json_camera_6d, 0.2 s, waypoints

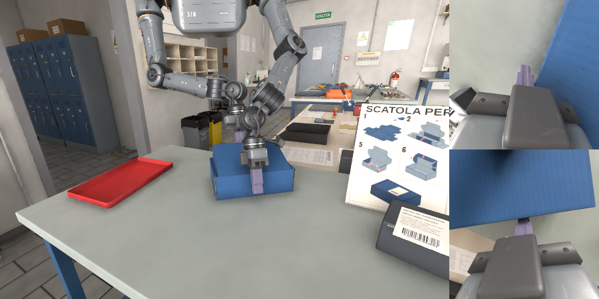R 57 -4 796, 8 99 10, -99 9 -14, 0. L 98 118 637, 9 100 2, -14 -1 99, 0. Base. Camera 377, -4 -94 -35
{"right": {"position": [0.057, -0.004, 0.796], "rotation": [0.144, 0.088, -0.986, -0.987, 0.090, -0.136], "gripper": 0.000}, "left": {"position": [0.098, 0.118, 0.637], "rotation": [-0.987, 0.088, -0.134, -0.135, -0.011, 0.991], "gripper": 0.000}, "base": [0.000, 0.000, 0.000]}

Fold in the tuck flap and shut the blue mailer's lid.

{"right": {"position": [0.054, -0.025, 0.800], "rotation": [0.143, 0.082, -0.986, -0.987, 0.091, -0.135], "gripper": 0.000}, "left": {"position": [0.101, 0.127, 0.636], "rotation": [-0.985, 0.095, -0.143, -0.143, 0.003, 0.990], "gripper": 0.000}, "base": [0.000, 0.000, 0.000]}
